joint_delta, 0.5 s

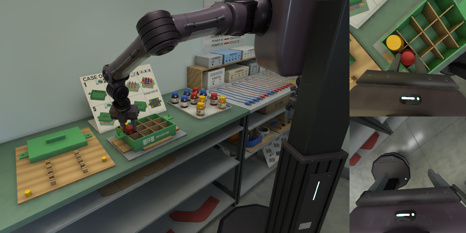R joints -32 -3 5 117 -2 -85 -4, 285 -244 805, 0 0 -100, 0 -100 0, 110. L joints 97 120 -125 87 -47 12 -136, 226 629 889, 33 -9 -94, -26 -97 0, 37. Torso joints 827. Base. Camera -658 542 1349, 89 -12 -43, -15 -99 -4

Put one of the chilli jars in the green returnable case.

R500501499498501502501500 L519501484491499497492512 T501 B500500500
